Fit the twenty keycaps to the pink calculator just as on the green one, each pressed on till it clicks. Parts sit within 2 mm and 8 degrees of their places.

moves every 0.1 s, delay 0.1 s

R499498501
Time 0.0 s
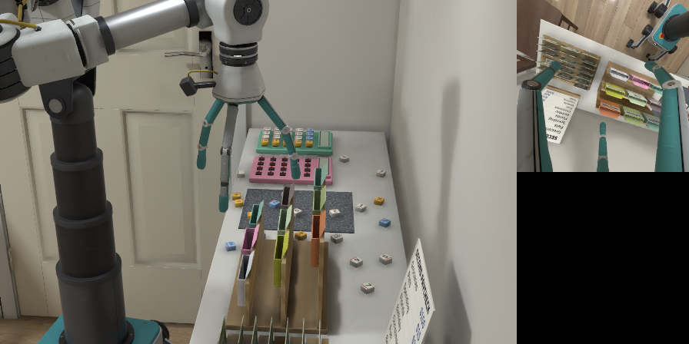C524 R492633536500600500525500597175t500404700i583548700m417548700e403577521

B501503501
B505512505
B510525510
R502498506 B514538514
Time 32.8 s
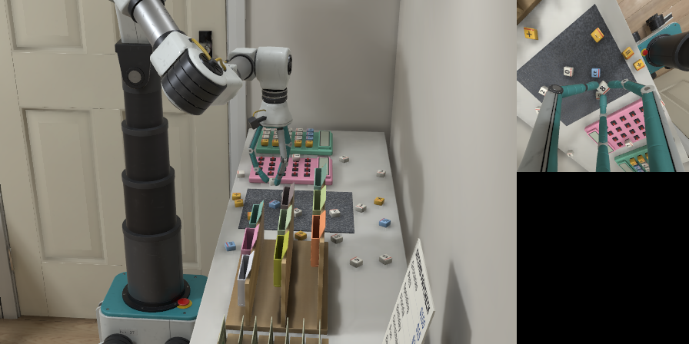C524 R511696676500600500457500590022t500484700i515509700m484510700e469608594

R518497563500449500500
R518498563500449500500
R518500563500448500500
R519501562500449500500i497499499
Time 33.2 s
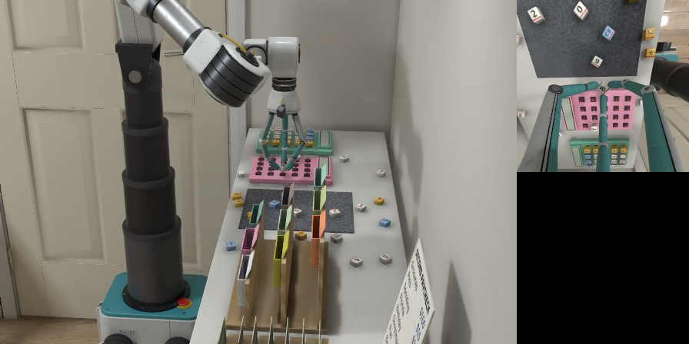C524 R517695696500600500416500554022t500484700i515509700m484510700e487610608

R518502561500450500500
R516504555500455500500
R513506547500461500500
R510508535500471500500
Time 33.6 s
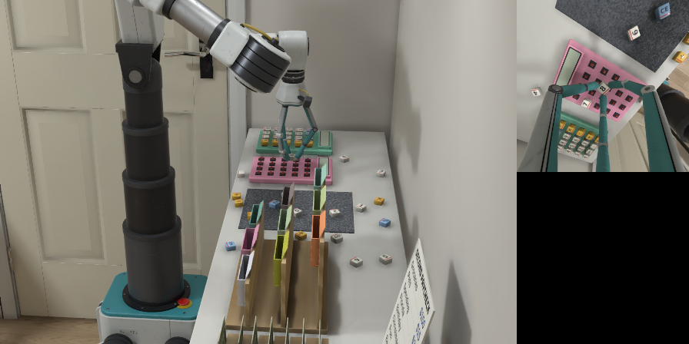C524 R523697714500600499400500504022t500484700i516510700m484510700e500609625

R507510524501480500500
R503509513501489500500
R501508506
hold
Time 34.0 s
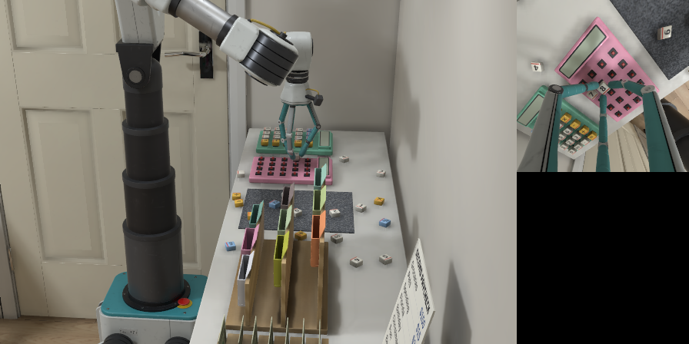C524 R525700721500600500402499482022t500484700i516510700m484510700e505608634

R499503502
hold
hold
hold
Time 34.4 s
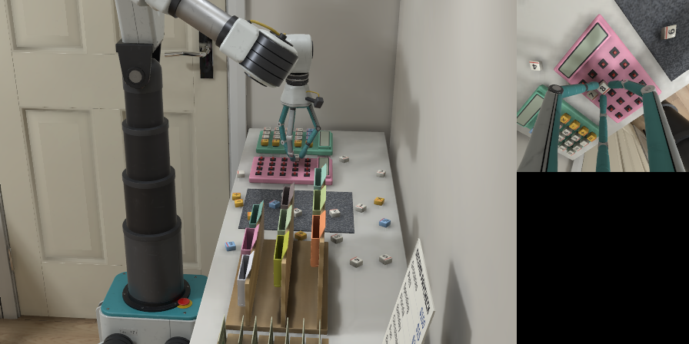C524 R525701722500600500402500481022t500484700i516510700m484510700e505609635

R500500501
R500502501500501499500
R500503501
R500505501
R500505501
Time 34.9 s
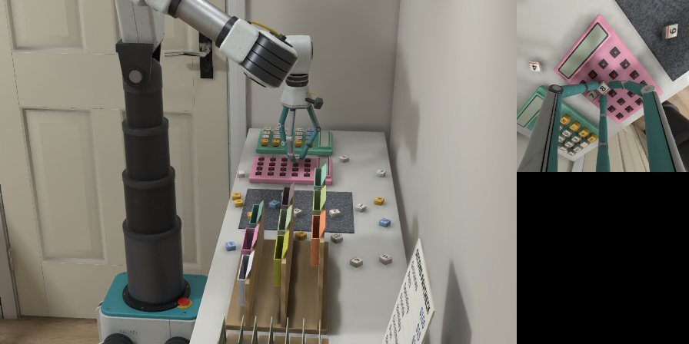C524 R525702722500600500402500482022t500484700i516510700m484510700e504610635

R499505501
R499504501
R499503501
R499503501
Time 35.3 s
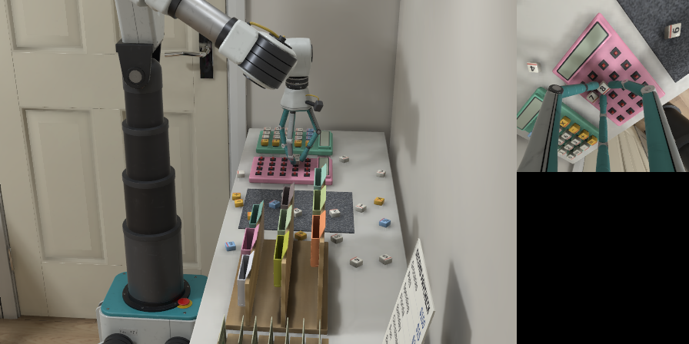C524 R525703722500600500402500482022t500484700i515510700m484510700e504610635

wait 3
Rt500501499i498499499m502499499
Rt500501500i500500501m500500501
Rt500499500i501501500m499501500
Rt500498500i502501500m498501500
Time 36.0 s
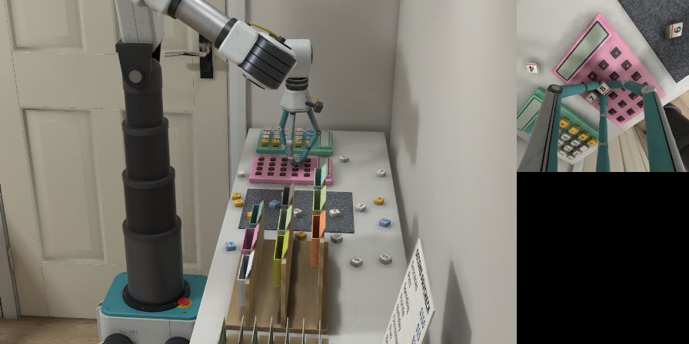C524 R525704722500600500402500482023t500484699i516510700m484510700e504610635

Rt500497500
Rt500497500i502501500m498501500
Rt500497500i501500500m499500500
Rt500499500m500499500
R499497501i499499500
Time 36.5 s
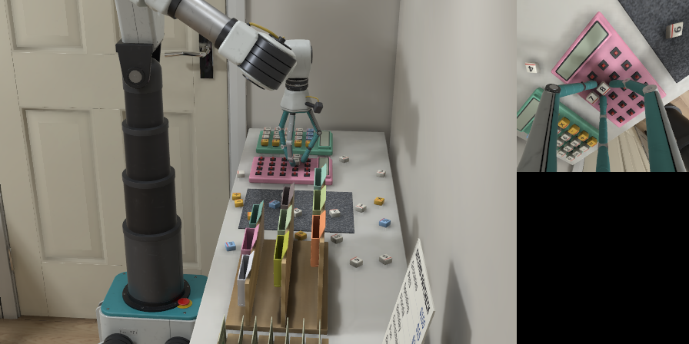C524 R525704722500600500402500482029t500479700i518511700m482511700e504611635

R499493501
R499490501
R500487501
R500489501
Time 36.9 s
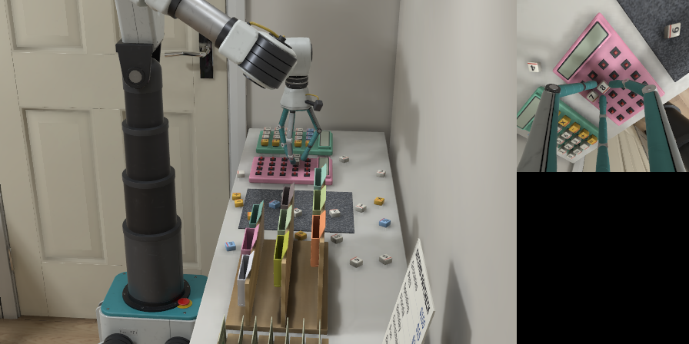C524 R525702722500600500402501482028t500480700i517510700m482510700e504610635

hold
R499496501
hold
hold
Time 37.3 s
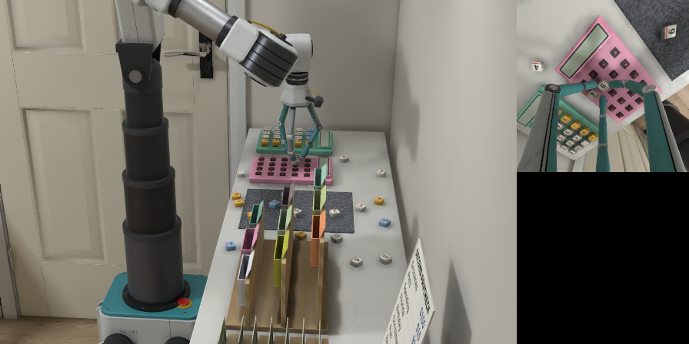C524 R525700722500600500402500482028t500480700i517510700m482510700e505609635

hold
R501499498
R503499495
R506499492
R508499489
R508501490
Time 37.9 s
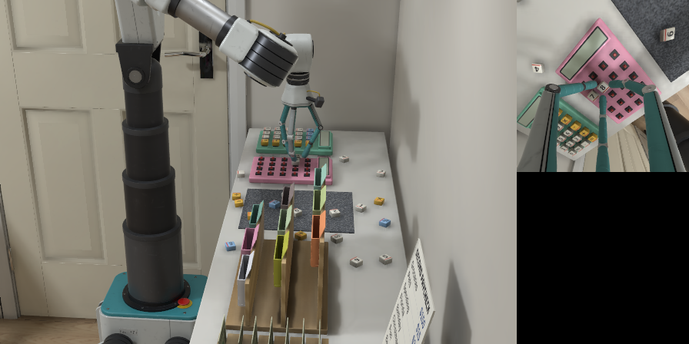C524 R527700720500600500402500482028t500480700i517510700m482510700e504608633

R505503493
R502509497
R500515499
R500518500
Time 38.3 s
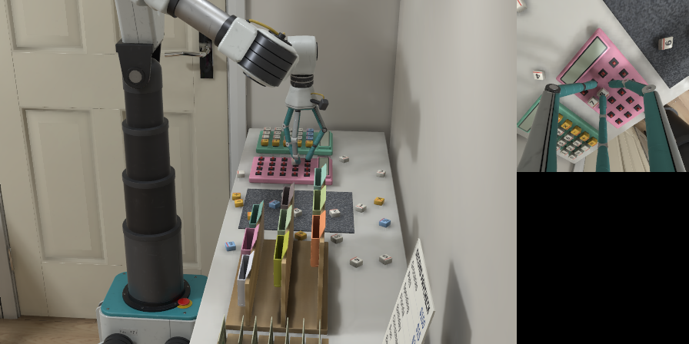C524 R528701718500600500402500482028t500480700i517510700m482510700e504608632

R500521499
R500520498m497500503
hold
Rm494500507
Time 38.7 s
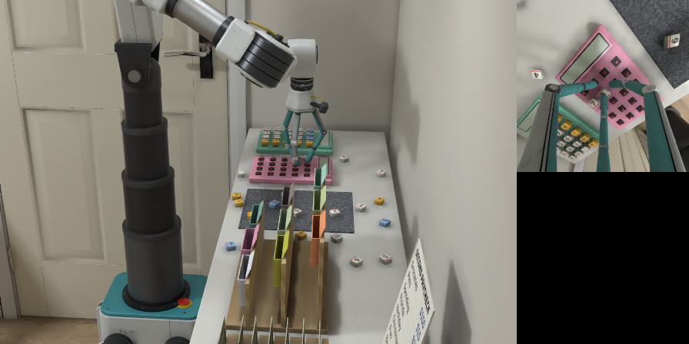C524 R528703719500600502402501482025t500480700i517510700m487511694e503609632

Rm492500509
Rm491500510
Rm489500510
R500515495t500497500i503502500m485501510
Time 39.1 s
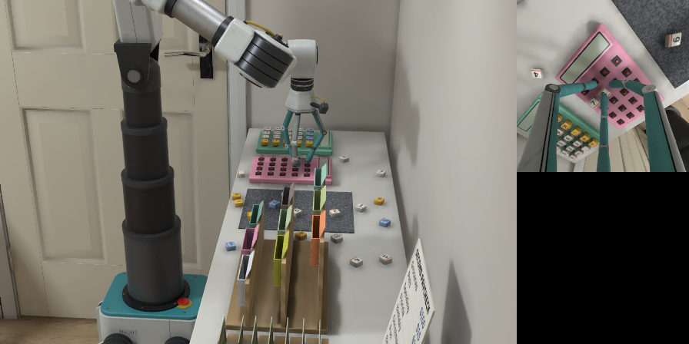C524 R528703719500600502402500482025t500480700i517510700m488511694e503609632

R500508495m483502510
R501499494m482502510
R503489488497504500500
R506481480498507499500m484502507
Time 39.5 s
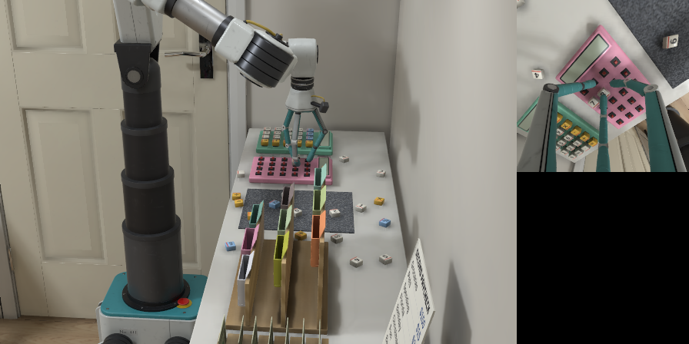C524 R529702718500600502402500482031t500477700i520512700m484510699e504609632

R511478466498513499500
R516477452499519499500m500501499
R519481439499524500500m509500496
R523484432499526500500m510499495
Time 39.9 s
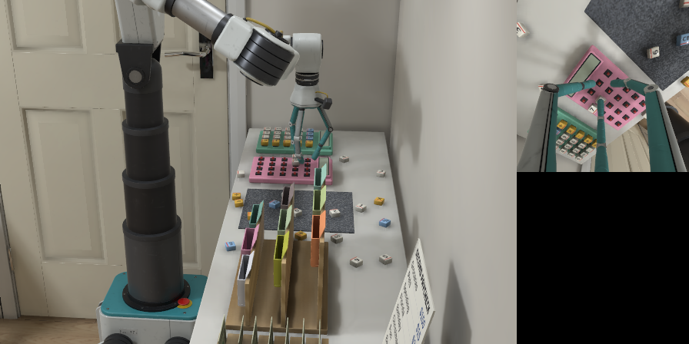C524 R532697709500600500400500493040t500477700i520512700m469512705e502605624

R524486429499527500500
R526488428500528500500m502500498
R525490427500528500500
R526493426500528500500e474484464
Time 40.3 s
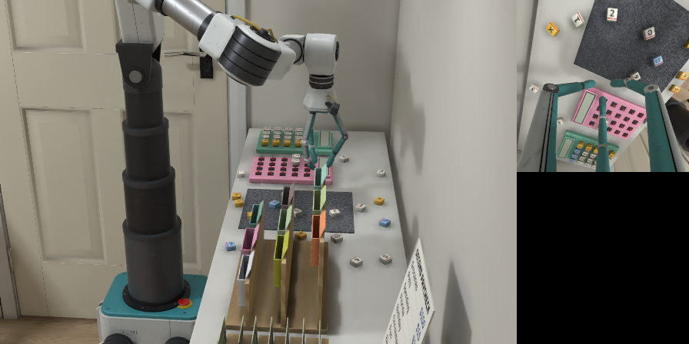C524 R539692687500600500402500522034t500477700i520512700m480511700e494600610

R525495427499528500500e476484468
R526498426499528500500
R525500427499528500500
R526502426500528499500
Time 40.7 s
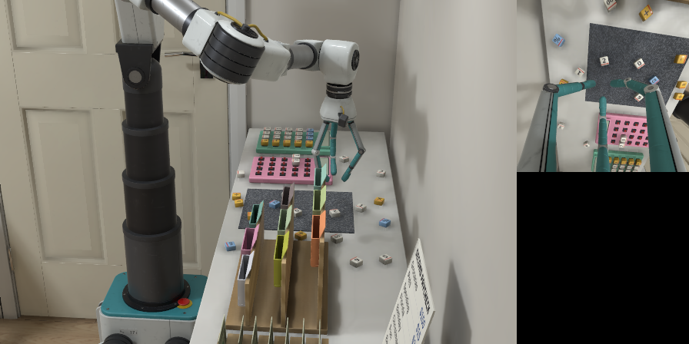C524 R547691664500600500413500550034t500477700i520512700m480512700e486595599

R525505426500527499500
R525508426499527499500
R524510427499527500500
R524512427499526500500e495497496
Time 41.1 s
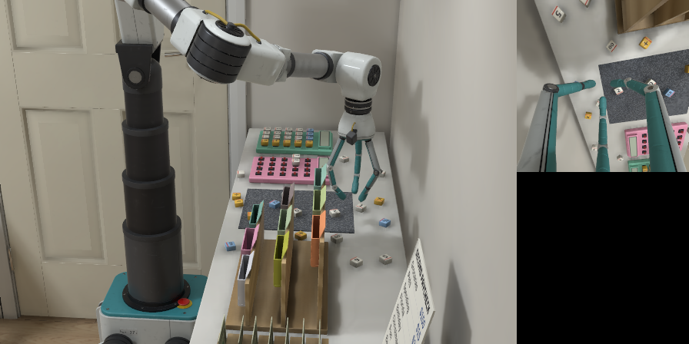C524 R556693640500600500432500573034t500477700i520512700m480512700e481594594

R523513428500526500500
R522514430500524499500
R520515437499522499500
R516516447499518499500
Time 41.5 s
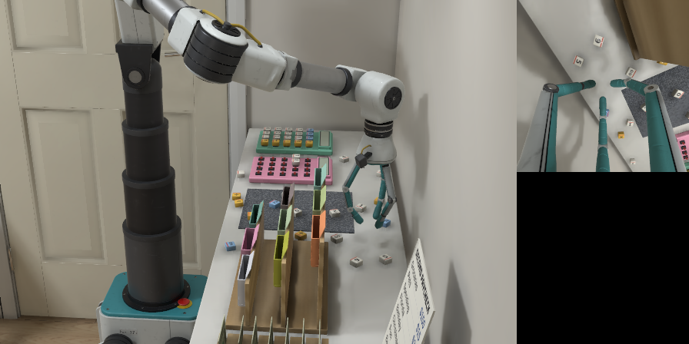C524 R564698615499600501458499591034t500477700i520512700m480512700e480594594

R511517462499513499500
R506516476499508499500
R502512488
R501508496
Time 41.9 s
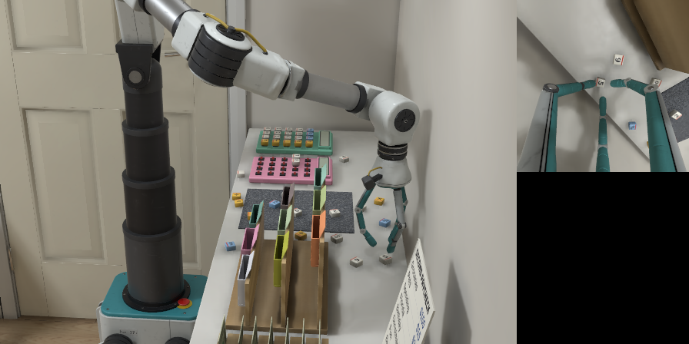C524 R568703602500600500471500596034t500477700i520512700m480512700e482596596

hold
hold
hold
hold
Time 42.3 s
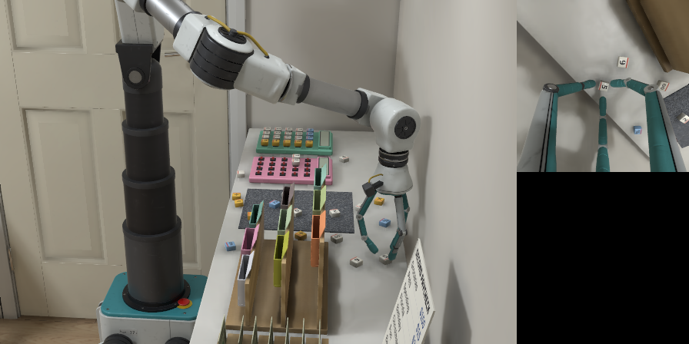C524 R568705601500600500472500596034t500477700i520512700m480512700e482597597

R498500502
R497502502
R497506502
R498508502
R498509502
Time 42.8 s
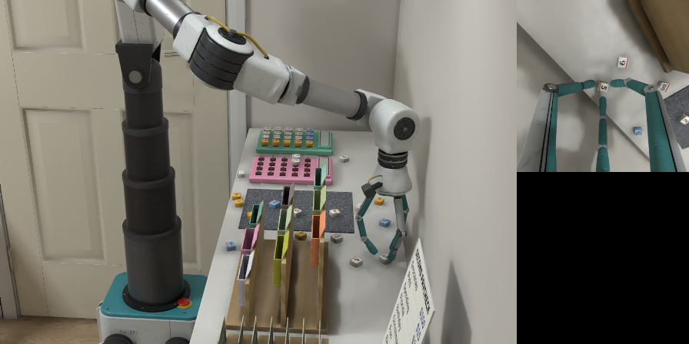C524 R568706602500600500472500596034t500477700i520512700m480512700e482597597

R499508501
R499505501
hold
R499500502
